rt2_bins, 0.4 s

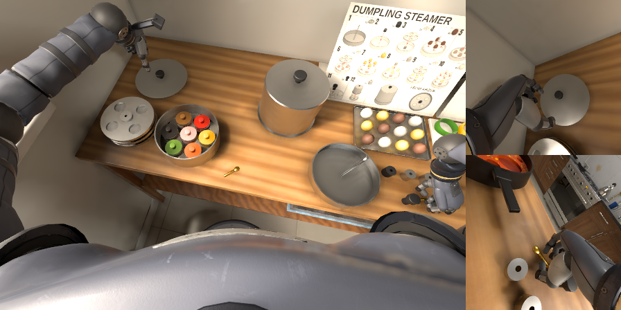R 228 -607 860, 0 0 -100, -89 -45 0, 8, tips 17 30 106, 18 63 108, 6 44 74, -10 40 66, -22 39 60. L 690 260 1012, 0 0 -100, -98 -18 0, 39, tips 15 -10 124, 15 -84 125, 6 -43 74, -10 -40 66, -21 -39 59. Base. Head -2 66. Camera 111 -2 1519, 41 -1 -91, -4 -100 0

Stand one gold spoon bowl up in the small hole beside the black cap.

0 128 128 123 128 128 128 255 128 130 128 129 124 128 128 128 128 128 128 128 128 128 128 128 128 128 128 128 128 152 128 128 128 128 128 128 128 128 128 128 128 128 128 128 128 128 128 128 128 128
